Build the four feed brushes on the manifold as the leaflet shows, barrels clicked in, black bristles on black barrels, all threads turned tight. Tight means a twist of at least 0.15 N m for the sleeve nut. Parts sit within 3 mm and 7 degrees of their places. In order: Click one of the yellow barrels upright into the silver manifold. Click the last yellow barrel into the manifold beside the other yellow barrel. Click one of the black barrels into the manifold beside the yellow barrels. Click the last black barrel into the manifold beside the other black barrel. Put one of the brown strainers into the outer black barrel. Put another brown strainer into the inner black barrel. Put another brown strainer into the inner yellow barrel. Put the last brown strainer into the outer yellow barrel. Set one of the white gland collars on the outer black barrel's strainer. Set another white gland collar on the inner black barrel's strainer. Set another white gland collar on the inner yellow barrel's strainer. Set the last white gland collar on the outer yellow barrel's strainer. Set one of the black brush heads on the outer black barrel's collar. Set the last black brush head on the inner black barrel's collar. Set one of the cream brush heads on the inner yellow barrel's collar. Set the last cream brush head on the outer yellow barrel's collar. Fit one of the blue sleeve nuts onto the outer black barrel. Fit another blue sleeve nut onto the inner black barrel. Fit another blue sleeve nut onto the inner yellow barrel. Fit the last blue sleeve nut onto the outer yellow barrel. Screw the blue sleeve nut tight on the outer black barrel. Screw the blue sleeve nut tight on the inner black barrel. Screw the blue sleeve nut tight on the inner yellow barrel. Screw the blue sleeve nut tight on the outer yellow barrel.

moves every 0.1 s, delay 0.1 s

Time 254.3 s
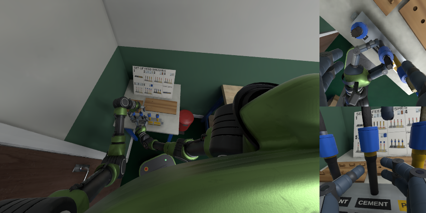C560 R459716344500500600600500500027t500477646i512521647m488521646e531653266 L453696342501600499582500557099t500559646i512442647m488442647e442650246 E478560

L499518498501496501500
L500512499
hold
hold
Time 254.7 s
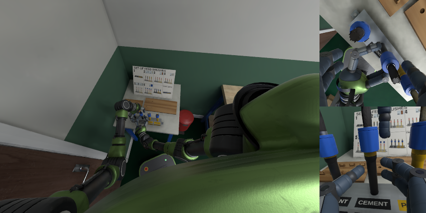C560 R459716344500500600600500500027t500477646i512521647m488521646e531653266 L453701342500600500580500560099t500559646i512442647m488442647e442650245 E478560

L501500499500500500500
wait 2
L500499499
Rt500505500i500496500m500496500
R500499498t500506500i500495500m500495500 L498499498500499500500
Rt500506500i500495500m500495500 L497500497
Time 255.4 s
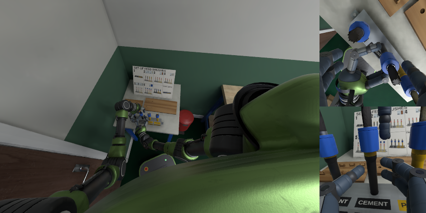C560 R459716344500500600600500500023t500480646i512519647m488519647e531653266 L453701342500600500580500560099t500559646i512442647m488442647e442650245 E478560

Rt500506500i500495500m500495500 L496500496
Rt500506500i500495500m500495500 L496500496
R500500499t500501499i500495500m500495500 L494499495
Rt500503499i500499500m500499500 L493499493500501500500
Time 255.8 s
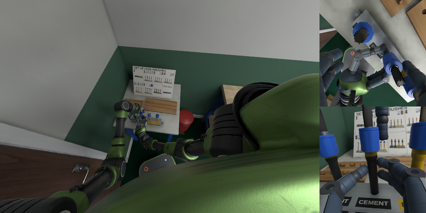C560 R459716344500500600600500500013t500485647i512515647m488514647e531653266 L452701341500600500580500561099t500559646i512442647m488442647e442651244 E478560

Rt500515493i500490496m500490496 L496499490
R500501500t500528486i500481491m500482491 L500500487
Rt500534479i500475487m500475487 L501500485t500498500
L500500484
